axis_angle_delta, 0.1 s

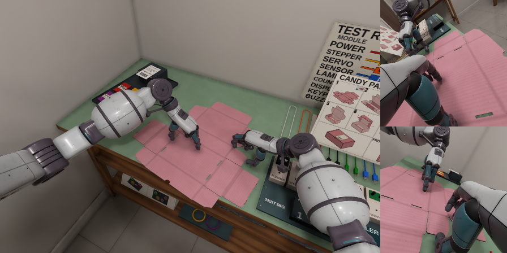R 789 -117 829, -1 37 -93, 35 87 34, 38, tips 22 18 143, 22 98 145, 9 54 93. L 743 114 821, 0 0 -100, -4 100 0, 69, tips 22 3 153, 21 -118 154, 8 -55 93. Base. Camera 204 -183 1558, 62 31 -72, 46 -89 1

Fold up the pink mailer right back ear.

right position: 0.4 0.0 -0.6; rotation: -0.98 0.15 -0.11 0.2; gripper: 3.8; thumb: 0.0 0.0 0.1; index: 0.0 0.0 0.0; middle: 0.0 0.0 0.0
left position: 0.0 0.1 -2.2; rotation: 0.00 0.96 -0.27 0.3; gripper: 6.8; thumb: -0.1 -0.2 0.1; index: 0.0 -0.1 0.0; middle: 0.1 0.0 0.0
